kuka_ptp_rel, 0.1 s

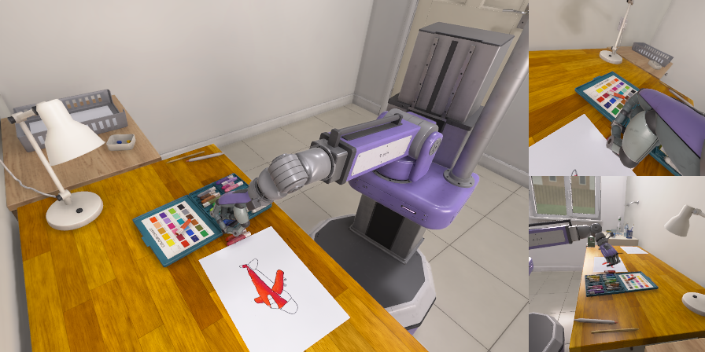R joints 6 99 20 -33 -73 83, 638 -152 50, 32 4 -95, 17 -99 1, 0, tips 18 37 104, 20 56 103, 7 32 70, -8 28 64, -17 31 56. Torso joints 393. Camera 938 259 624, -57 -54 -62, -70 71 2

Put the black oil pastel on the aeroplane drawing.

PTP_REL {A1 -2.47, A2 -0.03, A3 3.0, A4 -0.58, A5 -0.91, A6 0.76}
